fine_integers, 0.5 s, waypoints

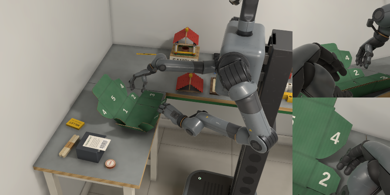R 588 -170 60, 6 40 -91, 100 -1 6, 47, tips 17 15 124, 26 78 125, 6 79 125, -15 79 121. L 366 -2 79, 49 -63 -61, -77 2 -63, 29, tips 17 -24 123, 26 -70 124, 6 -70 124, -15 -70 121. Base. Camera 83 1265 1152, 24 -76 -61, -96 -30 -1
58804,-17014,6047,-20165,-20160,-4938,4695,1692,1505,12361,2641,7828,12453,560,7872,12457,-1542,7859,12102,36597,-224,7894,-17060,22340,-13902,2943,1718,-2382,12321,2562,-6986,12423,560,-6963,12442,-1465,-7011,12118,0,0,0

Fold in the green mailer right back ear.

59455,-16182,2964,-20355,-19867,-3907,4692,1701,1513,12360,2662,7793,12449,560,7876,12453,-1570,7863,12100,36645,-245,7872,-17065,22342,-13921,2989,1721,-2348,12326,2535,-6995,12411,560,-6966,12436,-1465,-7075,12051,1,0,-1
